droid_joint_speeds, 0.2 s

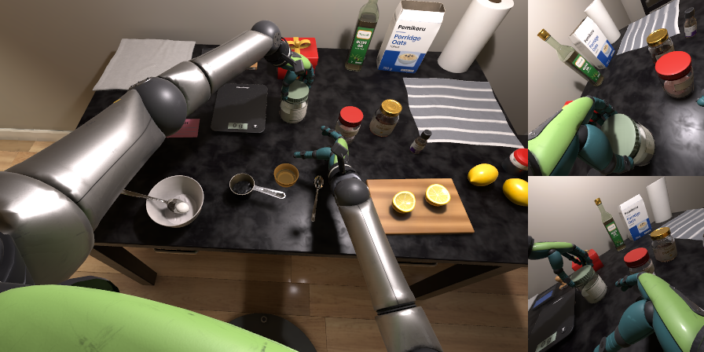R joints 17 1 -34 78 -4 -23 88, 615 86 79, 34 83 -45, 92 -38 0, 96, tips 15 -12 123, 23 106 124, 6 106 125, -10 40 66, -22 39 60. L joints 65 17 -60 36 73 -48 -24, 763 184 109, 0 0 -100, -85 52 0, 73, tips 15 -4 125, 20 -91 125, 4 -93 125, -12 -88 121, -27 -89 109. Camera 114 26 687, 49 20 -85, 37 -93 0

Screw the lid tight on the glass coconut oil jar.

[0.00, 0.00, 0.00, 0.01, -0.01, 0.00, 0.00, 0.00, 0.000, 0.000, 0.000, 0.000, 0.000, 0.000, 0.000, 0.000, 0.000, 0.000, 0.000, 0.000, 0.000, 0.000, 0.000, 0.10, -0.17, 0.23, -0.50, 0.42, -0.22, -1.10, 0.39, 0.000, 0.000, 0.000, 0.000, 0.000, 0.000, 0.000, 0.000, 0.000, 0.000, 0.000, 0.000, 0.000, 0.000, 0.000]
